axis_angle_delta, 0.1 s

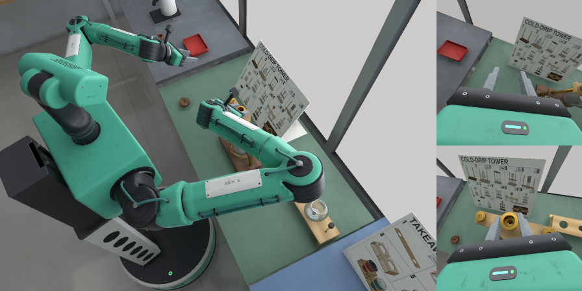R 534 -75 327, 73 13 -67, 16 -99 -1, 37. L 546 264 350, 77 -2 -64, -2 -100 1, 46. Base. Camera 122 -582 1215, 25 43 -87, 79 -61 -8

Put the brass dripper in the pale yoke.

right position: 0.0 0.1 -0.9; gripper: 2.7
base: 0.0 0.0 0.0
